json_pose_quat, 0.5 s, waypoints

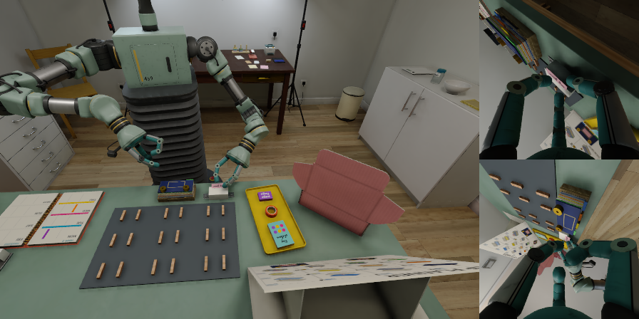R 496 -28 131, 47 53 -71, -82 56 -12, 10, tips 0 0 147, 16 10 109, -17 10 108. L 544 192 36, 49 -67 -56, -33 45 -83, 28, tips 0 22 147, 19 -11 146, -19 -11 146. Base. Camera 1114 117 627, -75 18 -64, 23 97 1
{"right": {"position": [0.496, -0.028, 0.131], "rotation": [0.361, -0.452, 0.806, 0.128], "gripper": 0.010, "thumb": [0.000, 0.000, 0.147], "index": [0.016, 0.010, 0.109], "middle": [-0.017, 0.010, 0.108]}, "left": {"position": [0.544, 0.192, 0.036], "rotation": [0.146, -0.274, 0.840, -0.445], "gripper": 0.028, "thumb": [0.000, 0.022, 0.147], "index": [0.019, -0.011, 0.146], "middle": [-0.019, -0.011, 0.146]}, "base": [0.000, 0.000, 0.000]}

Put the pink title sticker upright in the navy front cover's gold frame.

{"right": {"index": [0.016, 0.009, 0.109]}, "left": {"position": [0.544, 0.193, 0.036], "gripper": 0.011, "thumb": [0.000, 0.012, 0.147], "index": [0.011, -0.007, 0.146], "middle": [-0.011, -0.007, 0.146]}}
